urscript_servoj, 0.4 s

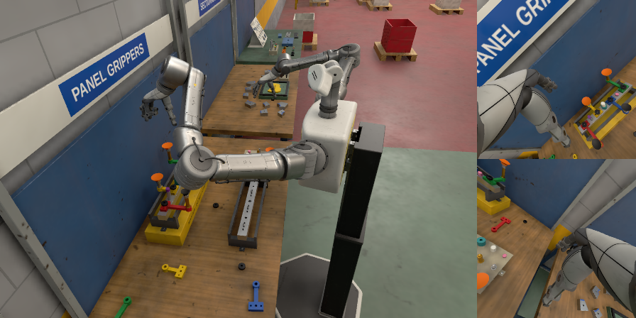R joints 98 118 -106 121 94 -42 11, 499 -547 335, 0 0 -100, 98 20 0, 104, tips 9 -10 133, 25 112 135, 7 113 135, -11 113 131. L joints 91 73 -47 112 85 -97 58, 616 273 584, 0 0 -100, -100 0 0, 104, tips 9 10 133, 26 -112 135, 6 -113 135, -11 -43 72. Torso joints 841. Base. Camera -89 1099 1134, 35 -73 -58, -92 -40 -5
servoj([1.7137, 2.0526, -1.8426, 2.1197, 1.6445, -0.7282, 0.1933]) # right
rq_move(0) # right
set_thumb([0.009, -0.010, 0.133]) # right
set_index([0.025, 0.112, 0.135]) # right
set_middle([0.007, 0.113, 0.135]) # right
set_ring([-0.011, 0.113, 0.131]) # right
servoj([1.5952, 1.2808, -0.8240, 1.9479, 1.4782, -1.6885, 1.0170]) # left
rq_move(0) # left
set_thumb([0.009, 0.010, 0.133]) # left
set_index([0.026, -0.112, 0.135]) # left
set_middle([0.006, -0.113, 0.135]) # left
set_ring([-0.011, -0.043, 0.072]) # left
set_torso([0.841])
set_base([0.000, 0.000, 0.0000])

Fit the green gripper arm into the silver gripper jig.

servoj([1.7116, 2.0473, -1.8471, 2.1079, 1.6530, -0.7225, 0.1821]) # right
servoj([1.5999, 1.2701, -0.8288, 1.9430, 1.4738, -1.6918, 1.0200]) # left
set_ring([-0.010, -0.043, 0.072]) # left
set_base([-0.035, 0.087, -0.0234])
